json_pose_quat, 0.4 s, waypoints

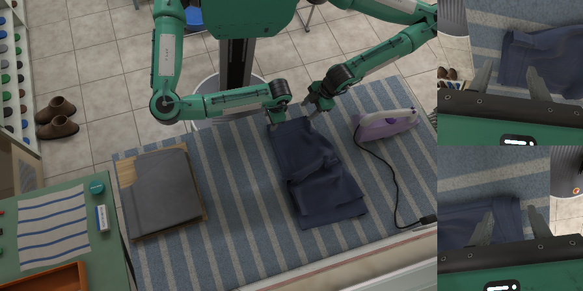R 421 81 913, 0 0 -100, -97 -23 0, 55. L 386 232 914, 8 -30 -95, 97 24 0, 55. Base. Camera 973 -144 2037, -38 2 -93, 6 100 -1
{"right": {"position": [0.421, 0.081, 0.913], "rotation": [0.001, 0.783, -0.622, 0.000], "gripper": 0.055}, "left": {"position": [0.386, 0.232, 0.914], "rotation": [0.124, 0.611, 0.776, -0.095], "gripper": 0.055}, "base": [0.000, 0.000, 0.000]}

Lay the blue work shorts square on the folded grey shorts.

{"right": {"position": [0.418, 0.092, 0.841], "rotation": [-0.023, 0.786, -0.618, -0.003]}, "left": {"position": [0.388, 0.216, 0.846], "rotation": [0.076, 0.616, 0.783, -0.037]}}
